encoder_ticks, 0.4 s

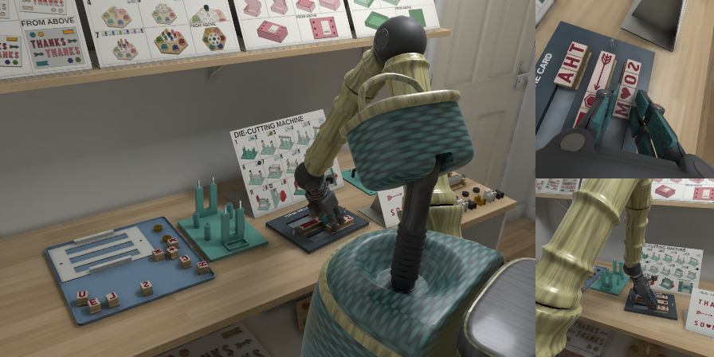R joints 152 21 -16 124 -76 -43 -38, 540 -557 50, -8 -52 -85, -99 16 0, 29. Torso joints 529. Camera -225 672 914, 58 -68 -45, -75 -66 3
3780,2286,1871,3460,1184,1562,1611,29,529

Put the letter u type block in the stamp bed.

3789,2287,1871,3460,1191,1557,1601,36,529
